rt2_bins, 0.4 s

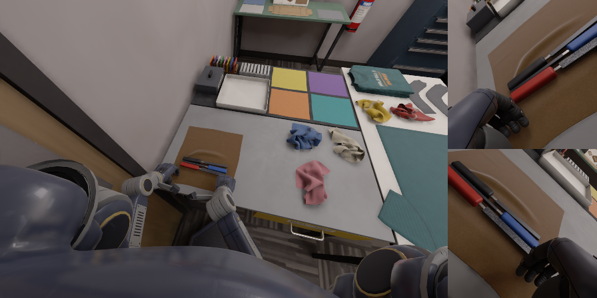R 300 68 784, 0 0 -100, 100 9 -1, 38, tips 15 21 124, 21 73 125, 4 73 125, -12 74 121, -28 75 109. L 304 293 784, -1 0 -100, -100 0 1, 38, tips 15 -21 124, 21 -73 125, 4 -73 125, -12 -74 122, -28 -75 109. Base. Head 12 58. Camera 98 15 1462, 52 11 -85, 21 -98 0

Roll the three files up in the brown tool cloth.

0 137 128 127 128 128 128 154 128 128 128 128 128 128 128 128 128 128 128 128 128 128 128 137 127 127 128 128 128 152 128 128 128 128 128 128 128 128 128 128 128 128 128 128 128 128 128 128 128 128
